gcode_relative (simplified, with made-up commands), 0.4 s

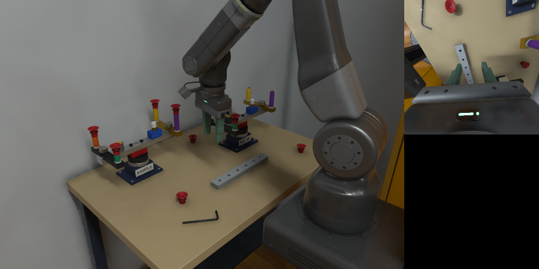R 447 -3 952, 1 -1 -100, 99 -16 2, 46. Base. Camera -165 622 1380, 65 -62 -44, -70 -72 -2

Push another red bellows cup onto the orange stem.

G91 G1 X-12.5 Y86.0 Z-32.2 A0.1 B0.1 C4.8 S46.4
